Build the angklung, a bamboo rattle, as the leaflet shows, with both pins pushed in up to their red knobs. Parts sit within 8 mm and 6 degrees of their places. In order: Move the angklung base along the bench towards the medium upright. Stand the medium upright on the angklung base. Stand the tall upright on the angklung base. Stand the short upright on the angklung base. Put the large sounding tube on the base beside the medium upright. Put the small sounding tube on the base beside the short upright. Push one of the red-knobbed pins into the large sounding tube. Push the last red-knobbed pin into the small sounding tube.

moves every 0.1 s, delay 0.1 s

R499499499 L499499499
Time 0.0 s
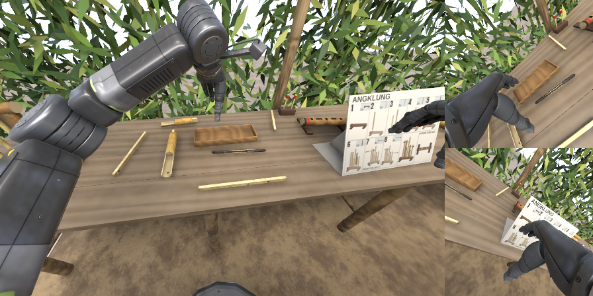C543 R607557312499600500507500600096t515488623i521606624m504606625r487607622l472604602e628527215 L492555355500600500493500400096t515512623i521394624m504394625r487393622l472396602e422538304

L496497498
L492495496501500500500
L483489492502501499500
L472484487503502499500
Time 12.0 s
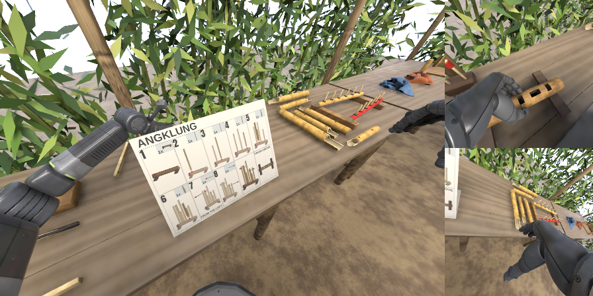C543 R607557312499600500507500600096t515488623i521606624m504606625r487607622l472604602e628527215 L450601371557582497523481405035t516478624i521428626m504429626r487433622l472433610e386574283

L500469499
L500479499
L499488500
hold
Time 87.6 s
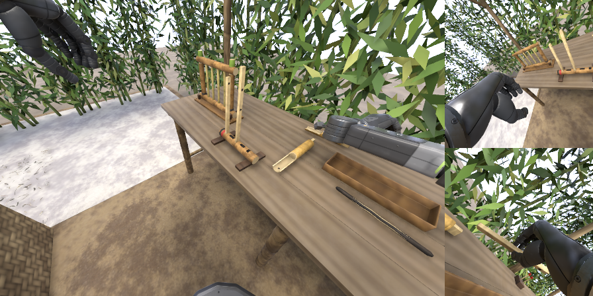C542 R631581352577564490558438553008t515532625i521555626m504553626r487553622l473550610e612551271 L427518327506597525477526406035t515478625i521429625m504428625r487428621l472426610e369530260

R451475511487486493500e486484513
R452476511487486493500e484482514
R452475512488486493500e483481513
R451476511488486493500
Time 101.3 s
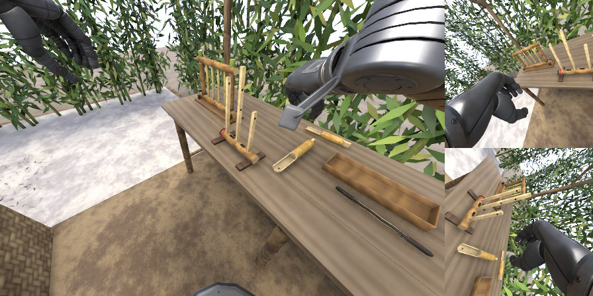C542 R544539327543582537461480590035t515522625i521571626m504571626r488572622l473574609e605528273 L427518327506597525477526406035t515478625i521429625m504428625r487428621l472426610e369530261

R541472487497506519500
R542474487497506519500
R544474487497506519500
R543475487497505519500e520506468
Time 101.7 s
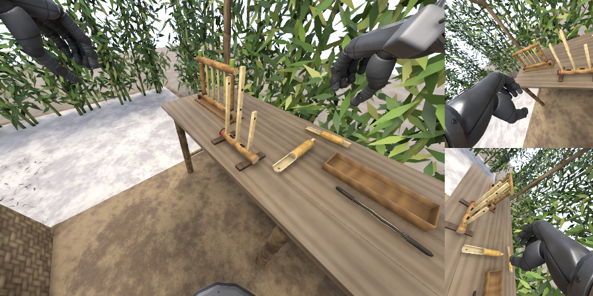C542 R560528322522592531475474593035t515522625i521571626m504571626r488572622l473574609e617531261 L427518327506597525477526406035t515478625i521429625m504428625r487428621l472426610e369530261

R539477488497505518500e516506473
R534480489497505516500e511505480
R525486492498503511500
R515491495499502507500
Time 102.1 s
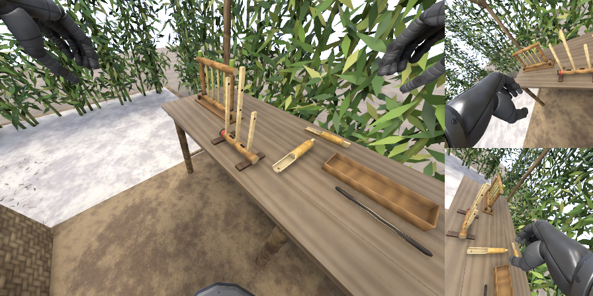C542 R574520318501596526487474596035t515522625i521571626m504571626r488572622l473574609e623534250 L427518327506597525477526406035t515478625i521429625m504428625r487428621l472426610e369530261

R506495497
R502497498
hold
hold
hold
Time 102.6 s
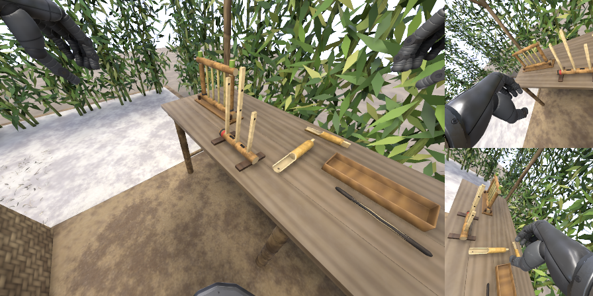C542 R577518317497597526489474596035t515522625i521571626m504571626r488572622l473574609e624535248 L427519327506597525477526406035t515478625i521429625m504428625r487428621l472426610e369530261

hold
R499500500
hold
R499499499
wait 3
B502503498
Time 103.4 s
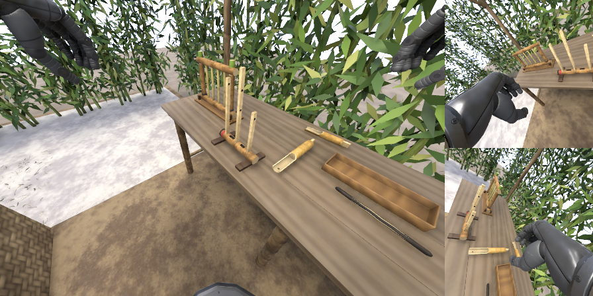C542 R577518317497597526489474596035t515522625i521571626m504571626r488572622l473574609e624535248 L427519327506597525477526406035t515478625i521429625m504428625r487428621l472426610e369530261

B507510493
B514521485
B521532478
B527542472
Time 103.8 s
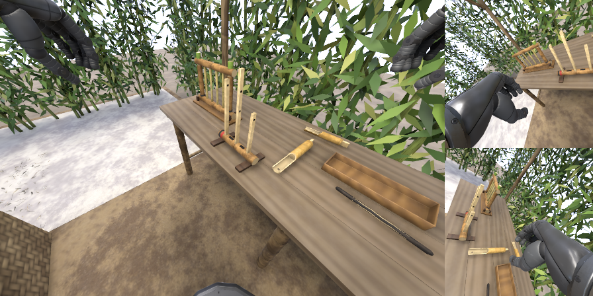C542 R576518317497596526490474596035t515522625i521571626m504571626r488572622l473574609e623535249 L427518327505597525476526406035t515478625i521429625m504428625r487428621l472426610e367530262

B532548468
B534551465
B535551464
B534550465
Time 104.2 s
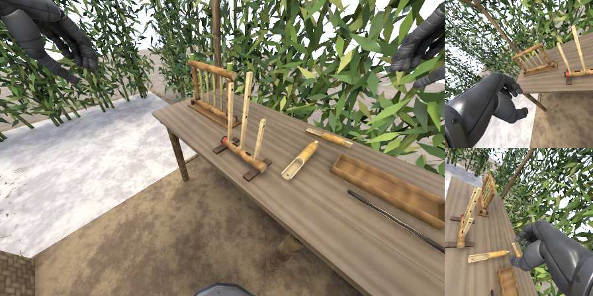C542 R576518317497597526489474596035t515522625i521571626m504571626r488572622l473574609e625535248 L427519327506597525477526406035t515478625i521429625m504428625r487428621l472426610e369531261

B531545468
B526539472
B520530479
B513521486
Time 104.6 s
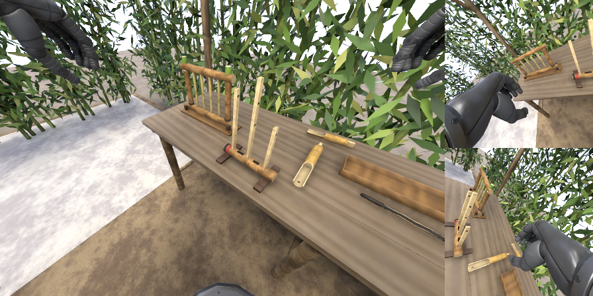C542 R577518317497597526489474596035t515522625i521571626m504571626r488572622l473574609e625535247 L427519327506597525477525406035t515478625i521429625m504428625r487428621l472426610e370530260

B506510493
hold
hold
hold
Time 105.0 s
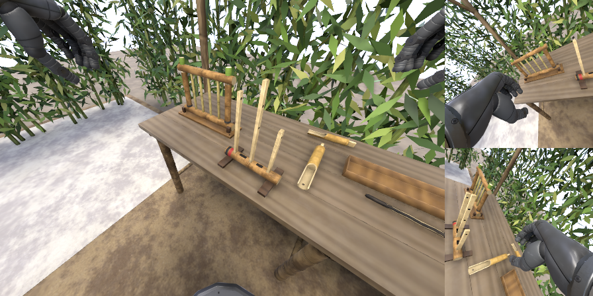C542 R577518316497597526489474596035t515522625i521571626m504571626r488572622l473574609e625535247 L427519327506597525477526406035t515478625i521429625m504428625r487428621l472426610e370530260

hold
hold
hold
hold
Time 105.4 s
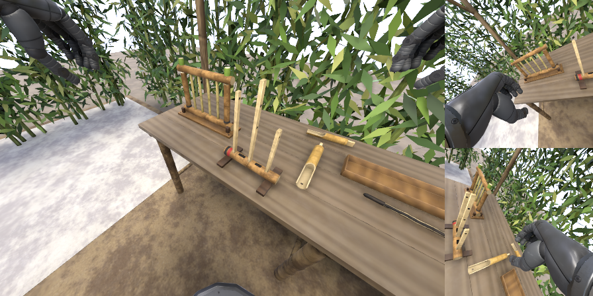C542 R576518317497597526489474596035t515522625i521571626m504571626r488572622l473574609e624535248 L427519327506597525477526406035t515478625i521429625m504428625r487428621l472426610e369530261

hold
R500504499500499499500t500497500i500503500m500503500r500503500l500503500
R499512501500497499500t500492500i500509500m500509500r500509500l500509500
R498525504499493497500t500487500i500514500m500513500r500513500l500514500
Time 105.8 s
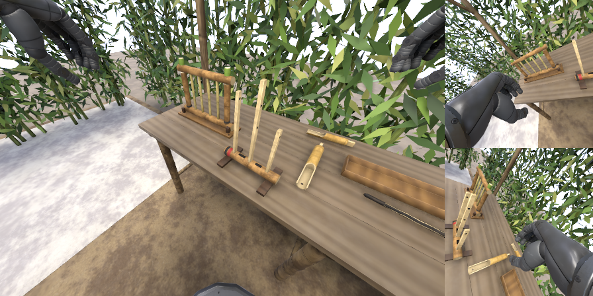C542 R576519317497597526489474596036t515521625i521572626m504572626r488572622l473574609e624535248 L427519327506597525477526406035t515478625i521429625m504428625r487428621l472426610e369530261

R497536506498489496500t500489500m500511500r500511500l500509501
R496547508497487494500
R495553509497485494500l500501500
R495555509498484494500
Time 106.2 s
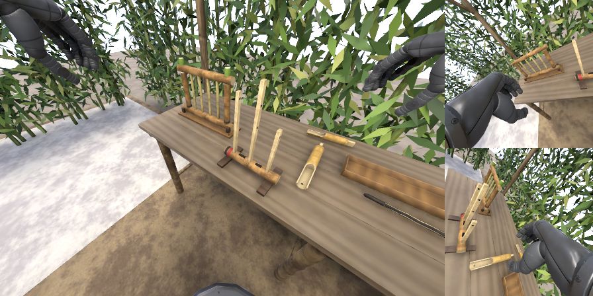C542 R575533320500597523475478594062t515509625i521585626m504585626r488586622l473587610e627542245 L427519327506597525477526406035t515478625i521429625m504428625r487428621l472426610e369530261

R495555509498484494500
R495555509497485493500l500501500e503512493
R495555509497484493500
R496555510498484494500
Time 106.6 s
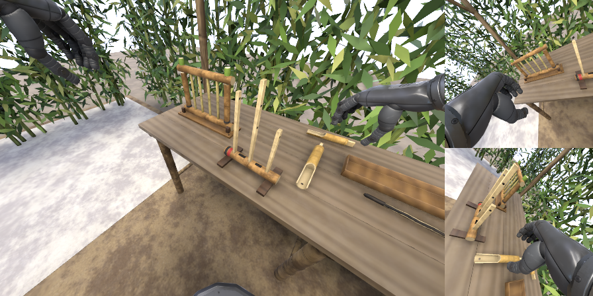C542 R573556324504598519453485587064t515508625i521586626m504586626r488586622l472589609e629549241 L427519327506597525477526406035t515478625i521429625m504428625r487428621l472426610e369530261

R496556510498484494500
R495556509498485493500
R495555509497485493500
R496552507498487495500
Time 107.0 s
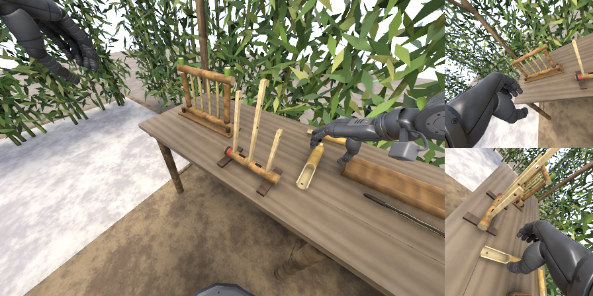C542 R572579328509598517433493574064t515508625i521586626m504586626r488586622l473589609e629554242 L427519327506597525477526406035t515478625i521429625m504428625r487428621l472426610e369530261

R496548506498490496500
R498541503499494497500
R499532501500496498500e499506501
R500522499e500502499
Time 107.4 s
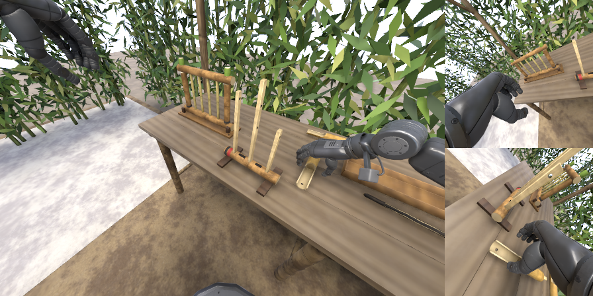C542 R570599331513598516423500564064t515508625i521586626m504586626r488586622l473589609e627560245 L427519327506597525477526406035t515478625i521429625m504428625r487428621l472426610e369530261

R500512499
R500505499
hold
hold
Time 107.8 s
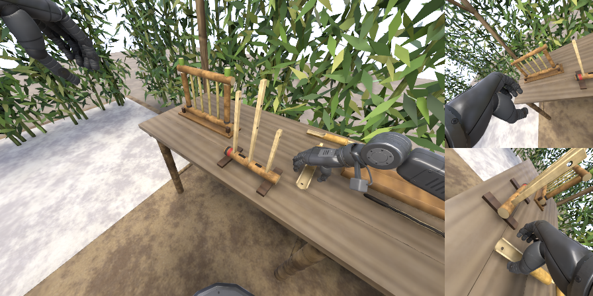C542 R570606331513598516422500562064t515508625i521586626m504586626r488586622l473589609e627561245 L427519327506597525477526406035t515478625i521429625m504428625r487428621l472426610e369530261

hold
R500501499
R499504499
R499510498
R499515498
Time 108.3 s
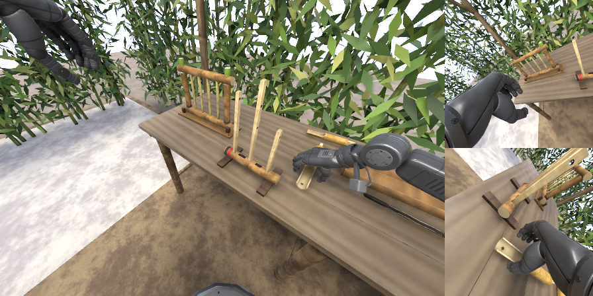C542 R570607331513598516422500562064t515508625i521586626m504586626r488586622l473589609e627561245 L427519327506597525477526406035t515478625i521429625m504428625r487428621l472426610e369530261

R500517498
R500516499
R500511499
R500506499
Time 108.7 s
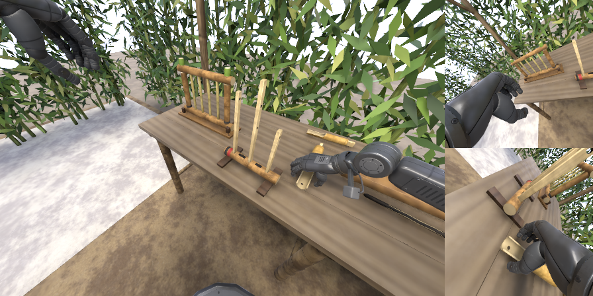C542 R570614331513598516422500562064t515508625i521586626m504586626r488586622l473589609e627563244 L427519327506597525477526406035t515478625i521429625m504428625r487428621l472426610e369530261

R500502499
hold
R500499499
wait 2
Rt500503500i500497500m500495500r500495500l500497500
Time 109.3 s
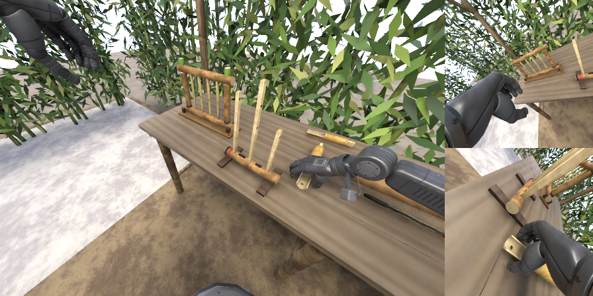C542 R570616331513598516422500562064t515508625i521586626m504586626r488586622l473589609e627564245 L427519327506597525477526406035t515478625i521429625m504428625r487428621l472426610e369530261

hold
Rt500503500i500497500m500495500r500495500l500497500
Rt500503500i500496500m500494500r500495500l500496500
Rt500503500i500496500m500494500r500495500
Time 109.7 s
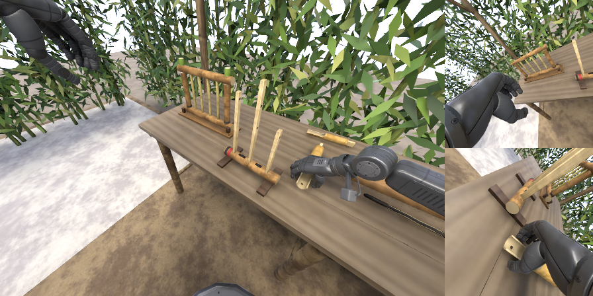C542 R570616331513598516422500562056t515511625i521583626m504581626r488581622l473585610e627564244 L427519327506597525477526406035t515478625i521429625m504428625r487428621l472426610e369530261

Rt500503500i500496500m500494500r500495500l500497500
Rt499504500i500495500m500494500r500495500l500497500
Rt499504500i500495500m500494500r500494500l500497500
Rt500505500i500494500m500494500r500494500l500497500
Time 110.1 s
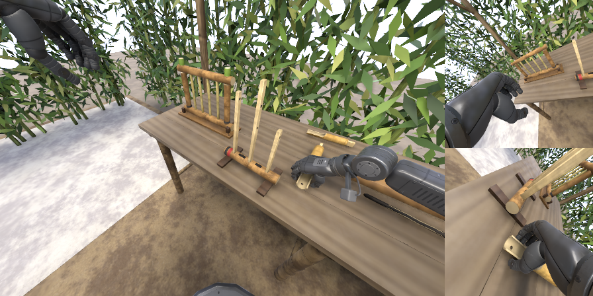C542 R570616331513598516422500562045t515515625i521577626m504573626r488574622l473580610e627564244 L427519327506597525477526406035t515478625i521429625m504428625r487428621l472426610e369530261

Rt500505500i500493500m500494500r500494500l500497500
Rt500501500i500493500m500499500r500494500l500497500
Ri500493499r500494500l500497500
Ri500493499r500499500l500497500
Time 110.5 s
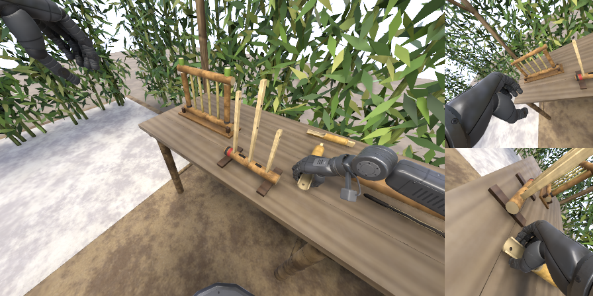C542 R570616331513598516422500562038t515516625i521569626m504569626r488567622l473576610e627564244 L427519327506597525477526406035t515478625i521429625m504428625r487428621l472426610e369530261

Rt501512498i500495499m501496499r500498499l500493500
Rt502530493i500489497m501491497r500496499l500489500
Rt504544484i499481493m501488495r500495498
R499497500499501501500t505545483i499477492m500487495r500494498
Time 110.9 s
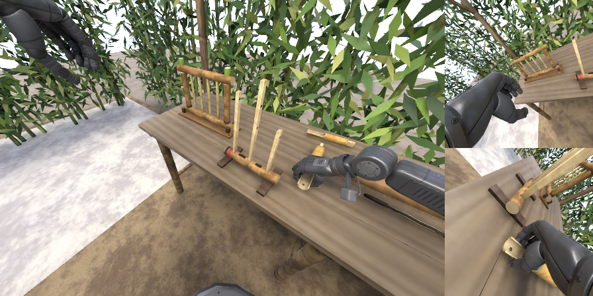C542 R570616331513598516422500562035t515518625i521567626m504568626r487565622l473567610e627564244 L427519327506597525477526406035t515478625i521429625m504428625r487428621l472426610e369530261

R498494502498502502500t504545483i499475491m500485495l500497500
R497488506496503504500t504544483r501495499
R495481511493506506500m501485494
R492474517491508509500
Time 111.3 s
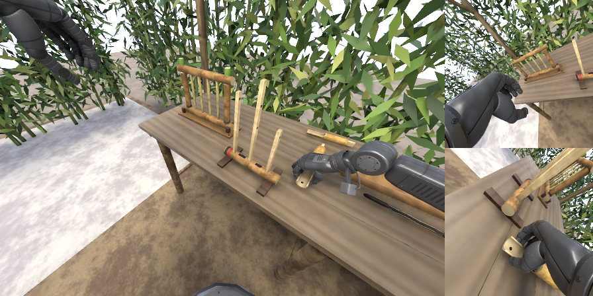C542 R569613332510599512424500565034t516519625i521568626m504568626r487565621l473563610e627564246 L427519327506597525477526406035t515478625i521429625m504428625r487428621l472426610e369530261

R490469521490510511500
R490467525489512511500
R491467527489513511500
R494468529491514512500e485491527
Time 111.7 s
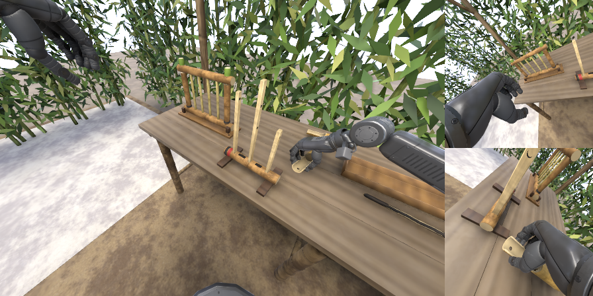C542 R565601341496600497434500575034t517519625i522568626m505568626r488564621l473562610e622563256 L427519327506597525477526406035t515478625i521429625m504428625r487428621l472426610e369530261

R496470529492514512500e485491525
R499471530493514512500e485491523
R501473531493514512500
R505474531494515512500t502544482m500485494 L500499499
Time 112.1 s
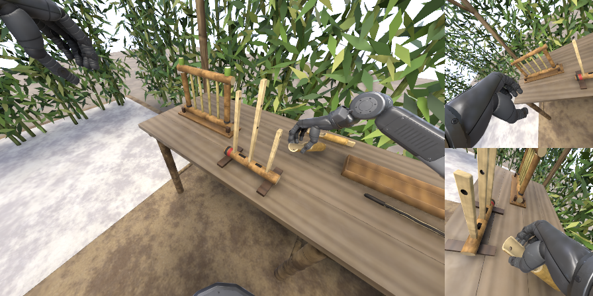C542 R563589353478597488450499587034t517519625i522568626m505568626r488564621l473562610e616559266 L427519327506597525477526406035t515478625i521429625m504428625r487428621l472426610e369530260

R507476530495515512500
R510476529496515513500
R512478528496515513500
R515479527497515513500
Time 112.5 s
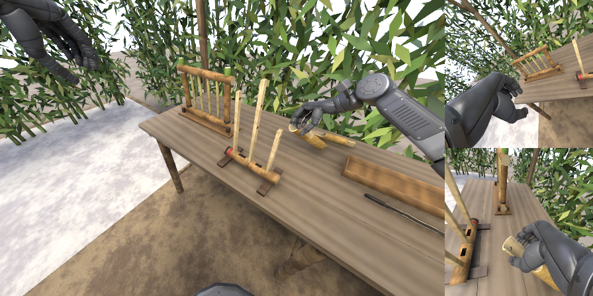C542 R565579365458590487469499595034t516519624i522568626m504568626r487565621l473562610e610556274 L427519327506597525477526406035t515478625i521429625m504428625r487428621l472426610e369530260

R517480525498515512500
R519481523498516512500
R520482521499516513500
R522483519500516513500t501543483i498474490
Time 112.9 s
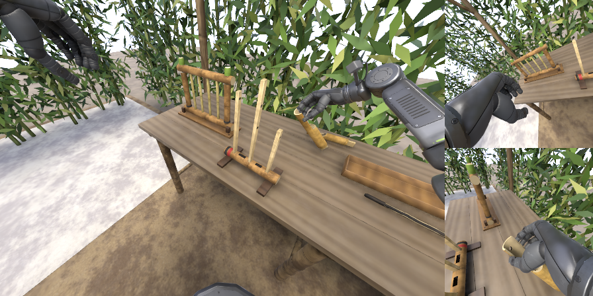C542 R572571376441581495491500600034t516520624i522568626m504568626r487565621l473562610e605554279 L427519327506597525477526406035t515478625i521429625m504428625r487428621l472426610e369530260

R524485516500516512500
R526485513501516512500
R526486511502516512500
R527486508502516512500e508500493
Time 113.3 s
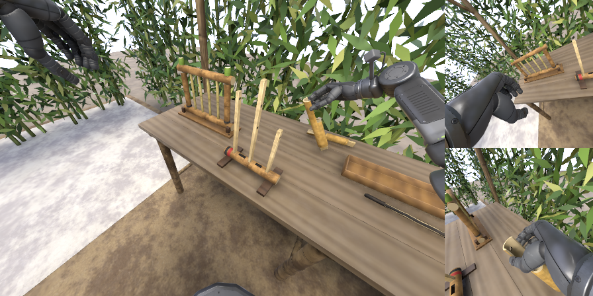C542 R581565384429569510513499599034t515520624i518568626m504568626r487565621l473562610e604553280 L427519327506597525477526406035t515478625i521429625m504428625r487428621l472426610e369530260

R527485505503516512500e512500489
R527484501504516512500
R527484499504516511500
R527484496505516510500
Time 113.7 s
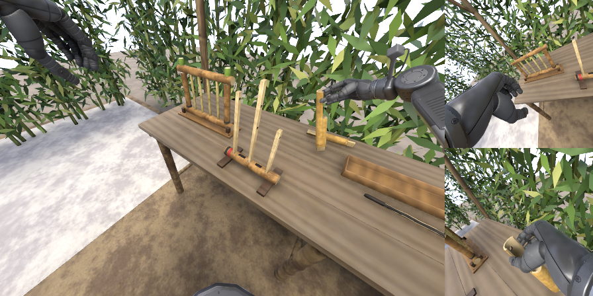C542 R592559387422556529535500594034t515520624i518568626m504568626r488564621l473562610e609554275 L427519327506597525477526406035t515478625i521429625m504428625r487428621l472426610e369530260

R526483494505516510500
R524484491505516510500t501543483
R520484491505514509500
R515488492505511506500
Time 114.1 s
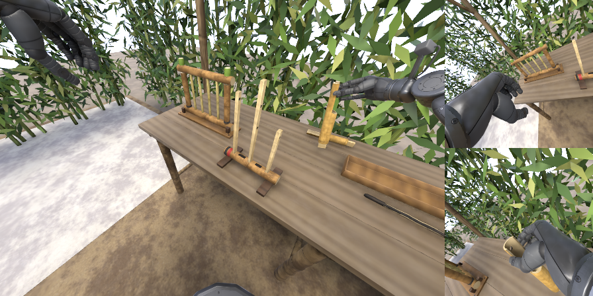C542 R602552385424542550555500583034t515520624i518568626m504568626r488564621l473562610e616556266 L427519327506597525477526406035t515478625i521429625m504428625r487428621l472426610e368530260

R509492494503507504500
R504495496502504502500
hold
R500498499500500500500
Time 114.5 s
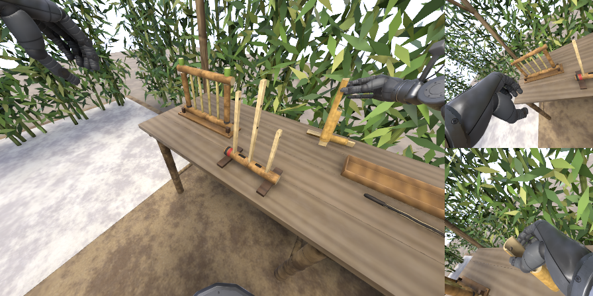C542 R606549384427536559563500578034t515520624i518568626m504568626r488564622l473562610e620556261 L427519327506597525477526406035t515478625i521429625m504428625r487428621l472426610e368530260

hold
hold
hold
Rt500543483m501484493
R499498499
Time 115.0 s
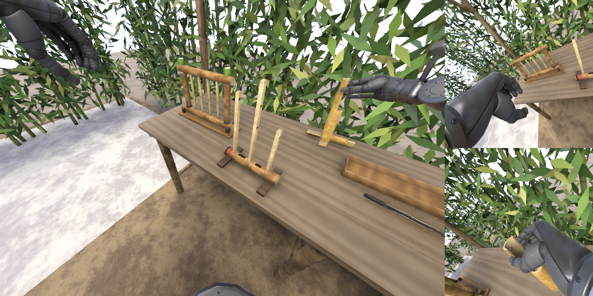C542 R606549384427536558563500578034t515520624i518568626m504568626r488564622l473562610e620556261 L427519327506597525477526406035t515478625i521429625m504428625r487428621l472426610e369530260

hold
hold
R495496495
R490493491500499501500
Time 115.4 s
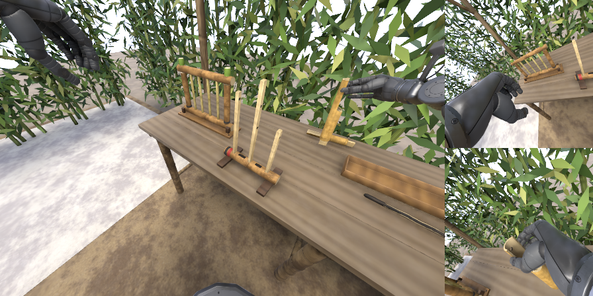C542 R606549384427536558563500578034t513520624i518568626m504568626r488565622l473562610e620556261 L427519327506597525477526406035t515478625i521429625m504428625r487428621l472426610e369530260

R482487484500498502500
R475482477500497502500e510492483
R466477471501496503500e511490480
R462476468501495503500
